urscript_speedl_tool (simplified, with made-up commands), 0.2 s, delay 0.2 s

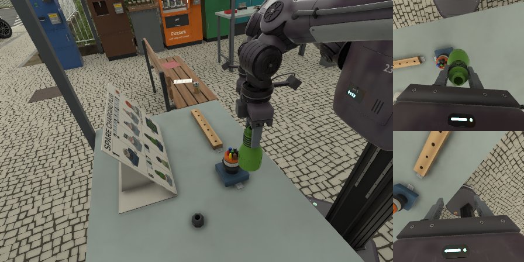R 159 434 712, 0 100 0, 46 0 89, 72. L 119 362 420, 1 100 0, 7 0 -100, 42. Base. Camera 583, -5 62 79, 100 9 0

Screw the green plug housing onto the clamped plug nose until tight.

right: speedl(in_tool([0.001, 0.002, 0.000, 0.00, 0.00, 0.00]), a=5)
right: rq_move(88)
left: speedl(in_tool([-0.058, -0.103, 0.054, 0.00, 0.00, 0.00]), a=5)
left: rq_move(180)
set_base([0.000, 0.000, 0.00])
